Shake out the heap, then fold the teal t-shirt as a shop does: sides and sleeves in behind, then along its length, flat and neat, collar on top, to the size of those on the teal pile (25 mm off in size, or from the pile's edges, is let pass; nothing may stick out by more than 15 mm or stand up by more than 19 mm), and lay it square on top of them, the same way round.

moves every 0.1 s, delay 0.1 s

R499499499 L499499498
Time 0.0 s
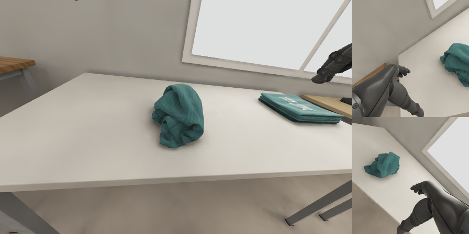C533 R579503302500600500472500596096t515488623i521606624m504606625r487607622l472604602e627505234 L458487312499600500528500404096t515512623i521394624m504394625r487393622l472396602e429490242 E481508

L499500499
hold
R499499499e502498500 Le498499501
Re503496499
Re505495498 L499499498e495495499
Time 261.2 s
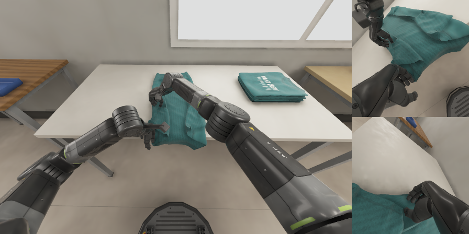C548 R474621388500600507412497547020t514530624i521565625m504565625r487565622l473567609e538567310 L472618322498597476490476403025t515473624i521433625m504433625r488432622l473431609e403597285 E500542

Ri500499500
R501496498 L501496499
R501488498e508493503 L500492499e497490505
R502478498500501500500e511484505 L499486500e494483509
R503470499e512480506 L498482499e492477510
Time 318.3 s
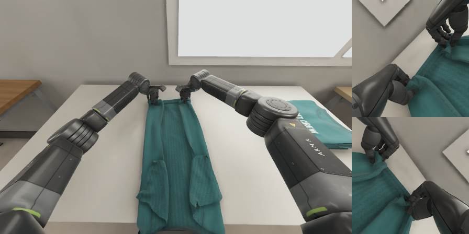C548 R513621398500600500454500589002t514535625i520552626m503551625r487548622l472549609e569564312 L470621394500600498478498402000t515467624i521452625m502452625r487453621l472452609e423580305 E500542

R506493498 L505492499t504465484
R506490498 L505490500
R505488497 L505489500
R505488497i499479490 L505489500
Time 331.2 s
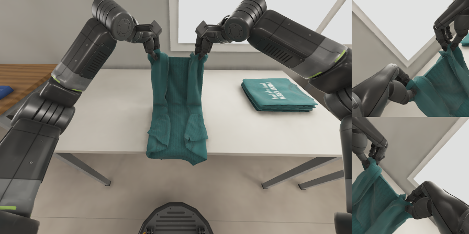C548 R525550388487593535469463587001t514536625i523552626m501552627r487548622l472549609e598536301 L481550389513593535467537413000t515466624i521451625m503452626r487453621l472452609e416557309 E500542

R500498514 L499498514 B485500501
R499498513 L500498513 B486500500
R500498513 L500499512 B487500500
R500499513 L500499513 B487500500
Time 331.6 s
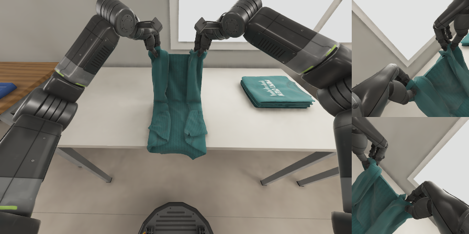C548 R525549394487593535469463587001t514536625i523552626m501552627r487548622l472549609e594535303 L481550395513593535467537413000t515466624i521451625m503452626r487453621l472452609e419555310 E500542

R500500513 L499499513 B487500500
R500498511 L500498511 B488500500
R500498510 L500498510 B489500500
R500498510 L500499510 B489500501
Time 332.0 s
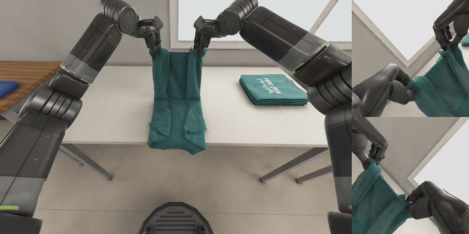C548 R525550400487593535469463587001t514536625i523552626m501552627r487548622l472549609e590536305 L481550400513593535467537413000t515466624i521451625m503452626r487453621l472452609e422553311 E500542

R499499510 L500499510 B490500500
R499499509 L499499509 B491500500
R500499508 L499498508 B491500500
R500500507 L500499507 B492500500
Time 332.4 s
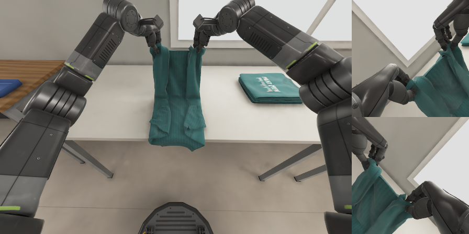C548 R525549404487593535469462587001t514536625i523552626m501552627r487548622l472549609e586536307 L481550405513593535467537413000t515466624i521451625m503452626r487453621l472452609e426552312 E500542

R500498506 L500498505 B493500500
R500498506 L500498506 B494500500
R500499505 L500499505 B494500500
R500499504 L500499504 B495500500
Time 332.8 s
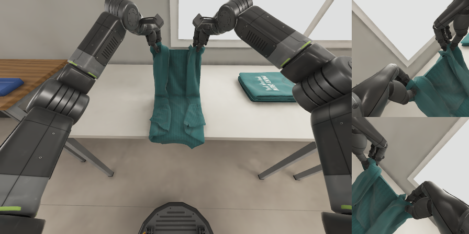C548 R525550408487593535469463587001t514536625i523552626m501552627r487548622l472549609e583536308 L481550408513593535467537413000t515466624i521451625m503452626r487453621l472452609e428550312 E500542

R500499503 L500499503 B496500500
R499498502 B496500500
R500499502 L499499501
R500498500 L499498500 B498500500
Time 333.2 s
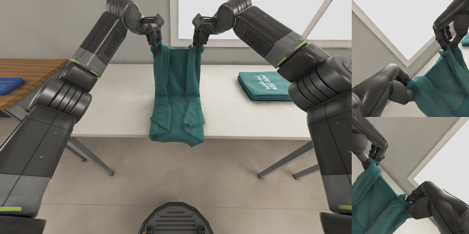C548 R525550409487593535469463587001t514536625i523552626m501552627r487548622l472549609e581536308 L481550410513593535467537413000t515466624i521451625m503452626r487453621l472452609e430549312 E500542

L500498501
hold
hold
hold
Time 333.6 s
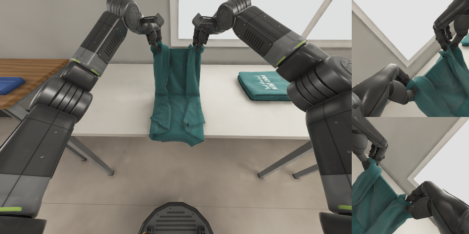C548 R525550410487593535469462587001t514536625i523552626m501552627r487548622l472549609e581536309 L481550411513593535467537413000t515466624i521451625m503452626r487453621l472452609e431549313 E500542

hold
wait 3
R500501495 L499501495
R500505490501500500500 L499504490501500499500
R500509484502500501500 L499509485502500499500
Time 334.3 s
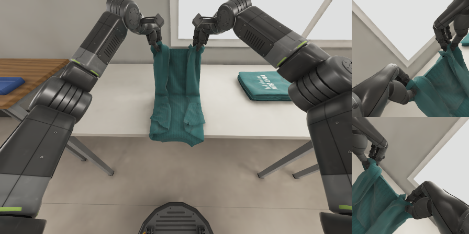C548 R525550409487593536469462587001t514536625i523552626m501552627r487548622l472549609e582536308 L481550410513593535467537413000t515466624i521451625m503452626r487453621l472452609e430549312 E500542

R499511480503500501500 L500512481503500499500
R500512479503500501500 L500513479503500499500
R500513479502500501500 L500513478502501499500
R500514479502500501500 L499513479502501499500
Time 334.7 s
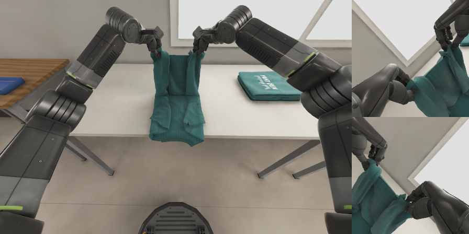C548 R525555402486591539470458586001t514536625i523552626m501552627r487548622l472549609e590540306 L481555403514591539468541415000t515466624i521451625m503451626r487453621l472452609e423557311 E500542

R500514479503500501500 L499513479502500499500
R500514479 L499513480503500499500
R500513479502500501500e515507492 L500514480503500499500
R499514480502500501500 L500514480502501498500
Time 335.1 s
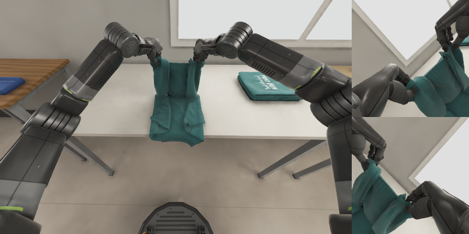C548 R525560395485590542471456585001t514536625i523552626m501552627r487548622l472549609e597544302 L481560396515590541468544416000t515466624i521451625m503451626r487453621l472452609e416565307 E500542

R499514480503500501500 L499514480502500499500
R500514480503500501500 L499514480502500499500
R500514480 L499515480502500499500
R500515480502500501500 L500515480502500499500
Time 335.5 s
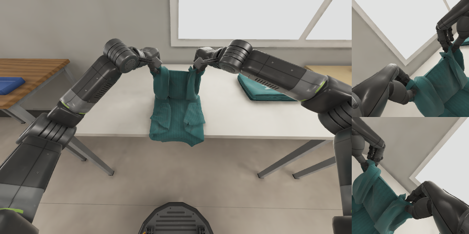C548 R525567387484587546471452583001t514536625i523552626m501552627r487548622l472549609e603548299 L481567388517588545469548418000t515466624i522451625m503451626r487453621l472452609e410572303 E500542

R500515481503500501500 L499514481503500499500
R500515481 L500514481503500499500e488512488
R500514481502500501500 L499515481502500499500e488512488
R499515480502500501500 L499515480502500499500
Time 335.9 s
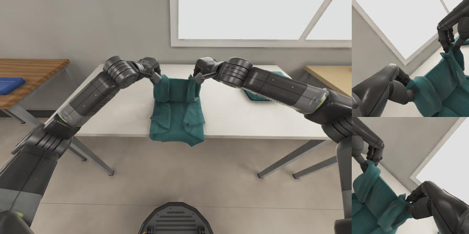C548 R525573380483586548472449581001t514536625i523552626m501552627r487548622l472549609e607553296 L481573380518586548470552420000t515466624i522451625m503451626r487453621l472452609e405578299 E500542

R500515480503500501500 L499516481502500499500
R499515481503500501500 L500515481503501499500
R500515481503500501500e507511492 L500515481503501499500
R499515481503500501500 L500515480503500499500
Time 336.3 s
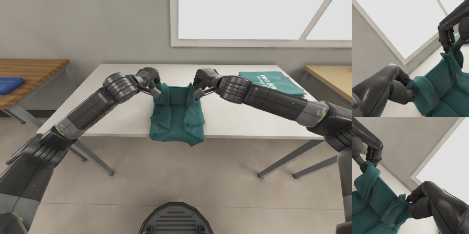C548 R525579373482584552473445579001t514536625i523552626m501552627r487548622l472549609e611559293 L481579373520584551470555422000t515466624i522451625m503451626r487453621l472452609e401584294 E500542

R500515481503500501500 L499515481503500499500
R500516481503500501500 L499515481503500499500
R500516481503500501500 L499515482503500499500
R499515481503500501500 L499515481503500499500
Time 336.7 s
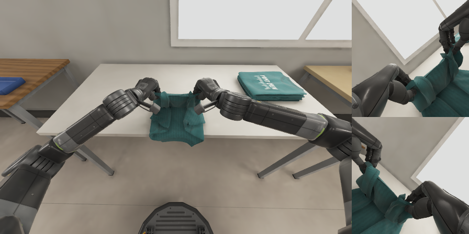C548 R525586365481581555474441577001t514536625i523552626m501552627r487548622l472549609e614564289 L480586366521581555471559424000t515466624i522451625m503451626r487453621l472452609e398590287 E500542

R499515481503500501500 L499516481503500499500
R499515481503500501500 L499516481503500499500
R500516481503500501500 L499516482503500499500
R500517482503500501500e504512491 L499516482503500499500
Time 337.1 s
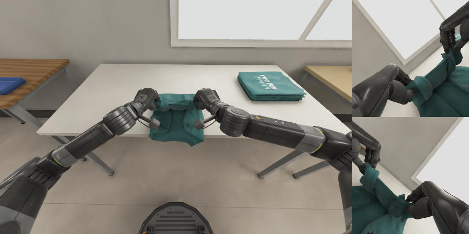C548 R525592358480578559475438574001t514536625i523552626m501552627r487548622l472549609e615570286 L480592359522578558472562427000t515466624i522451625m503451626r487453621l472452609e396596280 E500542

R499517482503500501500 L500516482503500499500e494511482
R499517482503500501500 L500516482503500499500
R499516482503500501500 L499517482503500499500
R500516482503500501500i496478490 L499517481503500499500
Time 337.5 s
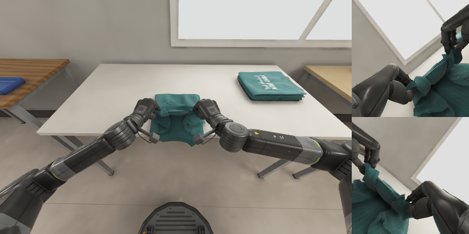C548 R524598352479576562476435572001t514536625i523552626m501552627r487548622l472549609e617575282 L480598353523576561473565429000t515466624i522451625m503451626r487453621l472452609e394601273 E500542

R500516482503500501500 L499517482503500499500
R500517483503500501500 L499517483503500499500
R499517483503500501500 L500517483503500499500
R499514486503500501500 L499514486503500499500
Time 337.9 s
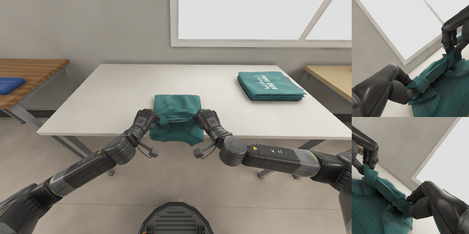C548 R524606345478573565477431569001t514537625i522552626m501552627r487548622l472549609e618582277 L480606346524573564474569432000t515466624i522451625m503451626r487453621l472452609e393606264 E500542

R499510489 L499510489502500499500
R500505494501500500500 L499505494
hold
hold
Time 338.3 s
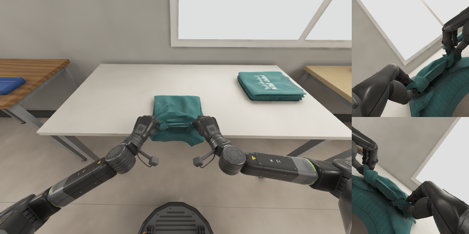C548 R524609342477571567477429567001t514537625i522552626m501552627r487548622l472549609e618586274 L479610342525571566475571434000t515466624i522451625m503451626r487453621l472452609e393609258 E500542

hold
hold
R500499500
R500500501 L500499500
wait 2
L500499500
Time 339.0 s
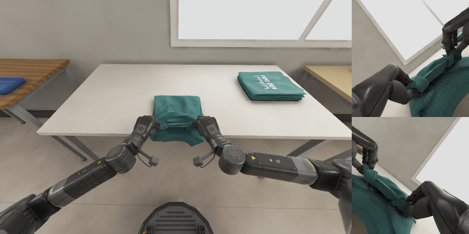C548 R524610342477571567477430567001t514537625i522552626m501552627r487548622l472549609e618586274 L479610343525571566475571434000t515466624i522451625m503451626r487453621l472452609e393609258 E500542

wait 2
R500501498501500500500 L500501498
R500503496502500501500 L500503496501500499500
R501506493502500501500 L499506493502500499500
R502507492503500501500e502503495 L498508492503500499500
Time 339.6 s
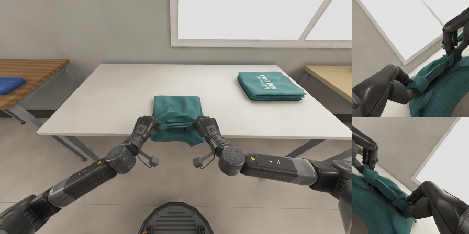C548 R524611341477570567477429566001t514537625i522552626m501552627r487548622l472549609e618586274 L479610342525571566475571434000t515466624i522451625m503451626r487453621l472452609e393610257 E500542

R501508491503500501500e501504494 L498508491503500499500
R501508491503500501500 L499508491503500499500
R501508491503500501500 L499508491503500499500e501505484
R501508491503500501500 L498509491503500499500e501505485
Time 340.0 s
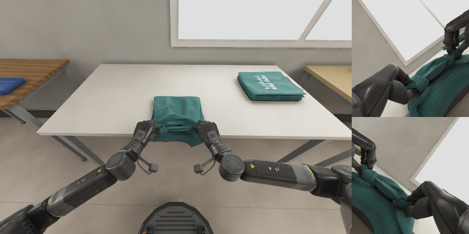C548 R525613339476567570478426564000t514537625i522552626m501552627r487548622l472549609e618588271 L479613340526568568476573437000t515466624i522451625m503451626r487453621l472452609e393612250 E500542

R501507493 L498507493503500499500e501504487
R500505495502500500500 L499505495e501503490
R500502497 L500502497e501502494
Le500501497
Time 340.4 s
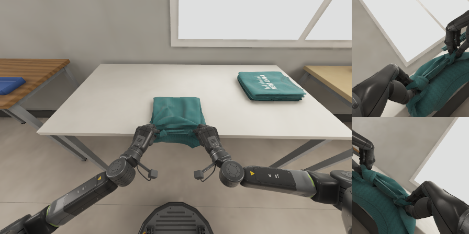C548 R525616336475565572479424561000t514537625i522552626m501552627r487548622l472549609e618590269 L478616337527565571477576440000t515466624i522451625m503451626r487453621l472452609e393613245 E500542

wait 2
Lt504467485
Rt504531486i497481492m504489495r500502500l500502500 Lt503471488i498517492m502508495r500498501l500498500
Rt502515494i499497498m502499497r500507500l499508501 Lt501485495i499503498m501497498r500492501l499492501
Rt501497499i499509500m502510499r499519502l499515501 Lt500501500i500489501m501488500r499481502l499485501
